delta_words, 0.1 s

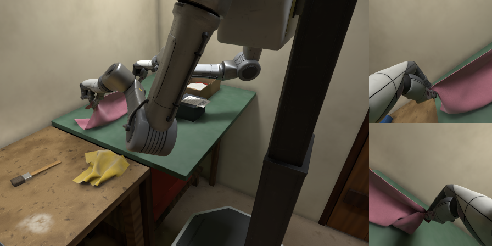R -216 435 1133, -31 93 18, -82 -36 45, 0, tips 18 48 135, 17 63 135, 7 49 67, -11 47 60. L -355 434 887, -31 93 18, 81 36 -45, 0, tips 17 -44 135, 18 -55 136, 7 -49 68, -11 -47 60. Base. Camera 1350, 1 50 87, 100 -3 0

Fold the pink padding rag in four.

R right 16 down 14 near 9 tipnear 2 tipright 3t501513495i502488496m500500500r500499500 L right 16 down 15 near 9 tipnear 2 tipright 3t504469486i505529486m500501501r500500500 B500500500
